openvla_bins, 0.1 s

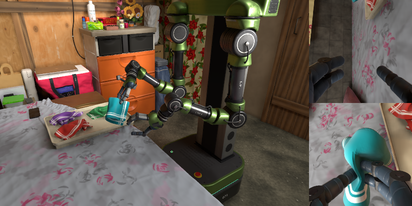R -193 -8 1201, -42 89 -16, -50 -8 86, 3, tips 0 -12 144, 12 7 147, -12 9 145. L -109 118 1028, -96 28 4, 27 86 44, 49, tips 0 34 146, 12 -33 147, -12 -33 146. Base. Camera 1192, 0 -91 -41

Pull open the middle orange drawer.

128 122 138 124 130 131 0 128 128 128 128 128 128 128 128 128 120 124 137 128 129 131 99 128 128 128 128 128 128 128 128 128 128 128 128
